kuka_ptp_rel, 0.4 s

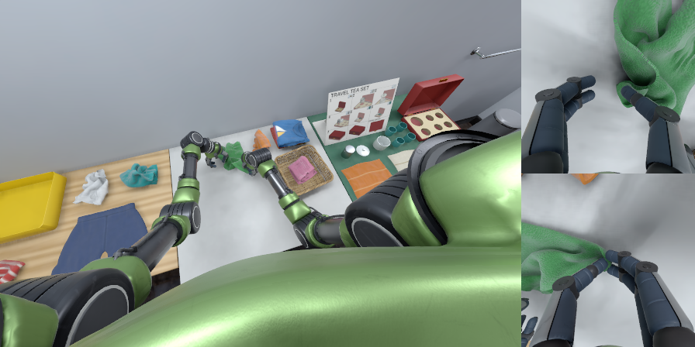R joints -15 2 91 12 -54 160, 523 -83 820, 0 -1 -100, -85 -52 0, 0, tips 0 -9 145, 12 5 148, -12 4 147. L joints -8 25 62 38 -76 102, 618 76 832, 0 1 -100, 16 -99 -1, 36, tips 0 27 145, 12 -26 147, -12 -26 146. Torso joints 697. Base. Camera 94 -17 1682, 42 -12 -90, -27 -96 0

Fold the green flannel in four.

R: PTP_REL {A1 1.34, A2 -3.18, A3 3.15, A4 2.60, A5 -0.84, A6 -3.99}
L: PTP_REL {A1 0.59, A2 0.20, A3 2.12, A4 0.07, A5 -6.26, A6 -4.34}
L: GRIP(36.1)
